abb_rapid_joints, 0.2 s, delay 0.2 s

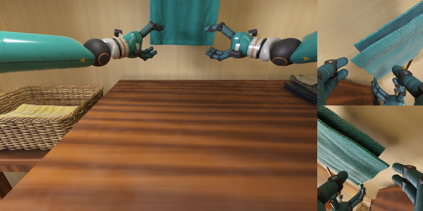R joints 84 56 -68 58 -142 -32 8, 788 -190 954, 73 67 12, 47 -37 -80, 79, tips 0 -49 145, 12 47 146, -12 47 146. L joints 81 37 -51 62 -142 -13 -10, 783 11 957, 73 -67 14, -47 -34 81, 79, tips 0 48 146, 12 -47 147, -12 -48 147. Torso joints 396. Base. Head 0 24. Camera 190 0 956, 91 0 -41, 0 -100 0
T_ROB_R: MoveAbsJ [83.7,56.2,-67.5,58.0,-142.0,-31.8,8.1], vmax, fine, tool0;
T_ROB_R: g_MoveTo 78.5;
T_ROB_R: Set_thumb [0.0,-48.5,145.5];
T_ROB_R: Set_index [11.5,47.0,146.3];
T_ROB_R: Set_middle [-11.5,47.2,146.4];
T_ROB_L: MoveAbsJ [81.4,36.5,-51.4,62.1,-141.5,-12.6,-10.0], vmax, fine, tool0;
T_ROB_L: g_MoveTo 78.5;
T_ROB_L: Set_thumb [0.0,48.3,145.5];
T_ROB_L: Set_index [11.5,-47.2,146.8];
T_ROB_L: Set_middle [-11.5,-47.5,146.6];
Set_torso [396.3];
Set_base [0.0,0.0,0.0];
Set_head [0.1,24.0];

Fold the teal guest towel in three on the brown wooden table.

T_ROB_R: MoveAbsJ [86.9,52.9,-71.2,50.0,-142.9,-35.1,11.6], vmax, fine, tool0;
T_ROB_R: g_MoveTo 79.1;
T_ROB_R: Set_thumb [0.0,-48.8,145.5];
T_ROB_R: Set_index [11.5,47.3,146.3];
T_ROB_R: Set_middle [-11.5,47.6,146.4];
T_ROB_L: MoveAbsJ [85.3,35.1,-56.3,54.8,-141.6,-16.7,-6.0], vmax, fine, tool0;
T_ROB_L: g_MoveTo 79.1;
T_ROB_L: Set_thumb [0.0,48.6,145.5];
T_ROB_L: Set_index [11.5,-47.5,146.8];
T_ROB_L: Set_middle [-11.5,-47.9,146.6];
